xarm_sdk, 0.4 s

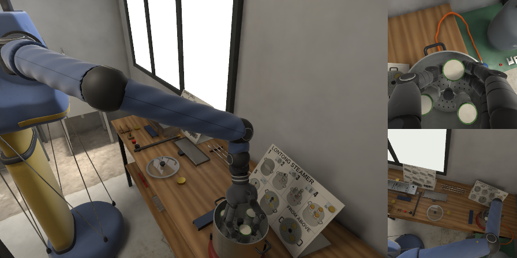R 659 -985 209, -13 -45 -88, -96 27 0, 37, tips 0 -30 176, 15 29 178, -15 30 178. Base. Camera 296 -1335 916, 38 77 -51, 90 -44 -1
arm.set_servo_cartesian([658.8, -985.4, 209.4, 179.8, -28.0, -105.7])
arm.set_gripper_position(206)
arm.move_thumb(0.0, -30.0, 176.1)
arm.move_index(15.2, 29.2, 178.0)
arm.move_middle(-15.2, 29.8, 177.7)
base.move(0.0, 0.0, 0.0)

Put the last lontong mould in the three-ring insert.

arm.set_servo_cartesian([657.8, -985.4, 180.9, 179.7, -27.9, -105.6])
arm.set_gripper_position(123)
arm.move_thumb(0.0, -21.6, 173.6)
arm.move_index(15.2, 22.3, 176.2)
arm.move_middle(-15.2, 23.8, 176.1)
base.move(-0.1, 0.0, 0.0)
